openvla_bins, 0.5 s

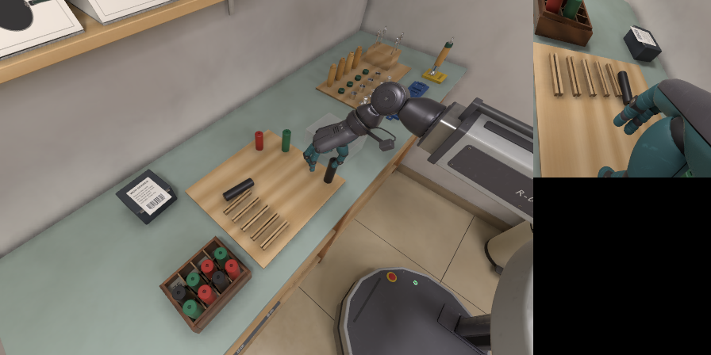R 156 -35 681, 0 59 81, -100 4 -3, 47, tips 15 16 122, 24 79 123, 7 78 123, -8 31 78, -18 32 70. Base. Camera 1538, 0 -59 -81

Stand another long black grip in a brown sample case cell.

166 106 157 128 128 128 129 128 128 128 128 128 128 128 128 128 128 128 128 128 128 128 128 128 128
